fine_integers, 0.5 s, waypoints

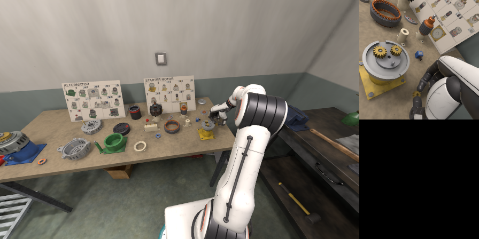R 625 -251 34, -15 -9 -98, 83 53 -17, 6, tips 25 44 156, 26 79 158, 9 62 97, -14 59 86, -30 57 78. Base. Camera 25 140 655, 74 -13 -66, -17 -98 0
62542,-25077,3404,-14618,-26752,2362,581,2458,4369,15565,2624,7930,15756,908,6229,9708,-1375,5853,8634,-3027,5711,7801,0,0,0

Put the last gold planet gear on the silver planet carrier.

59777,-21296,11651,-18681,-23716,2234,0,2464,5211,15191,2721,7178,15354,913,6331,9182,-1445,6000,8151,-2992,5871,7403,-1,0,0
